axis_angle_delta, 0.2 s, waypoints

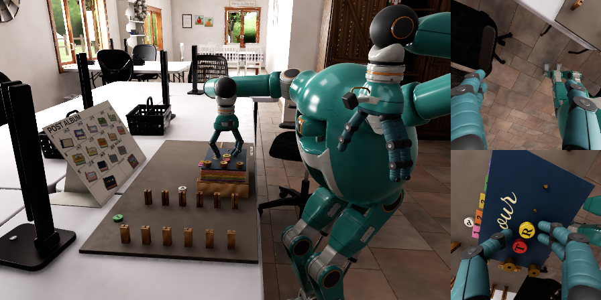R 408 -121 872, -2 0 -100, -100 1 2, 42, tips 0 -31 146, 12 28 147, -12 27 146. L 319 423 1053, 0 0 -100, 0 -100 0, 126, tips 0 75 145, 12 -74 147, -12 -74 147. Base. Camera 776 847 1275, -33 -88 -35, -94 35 1

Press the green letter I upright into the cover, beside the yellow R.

right position: 0.5 -0.1 1.3; rotation: 0.00 0.00 1.00 2.5; gripper: 4.0; thumb: 0.0 0.2 0.0; index: 0.0 0.0 0.0; middle: 0.0 0.1 0.0
base: 0.0 0.0 0.0
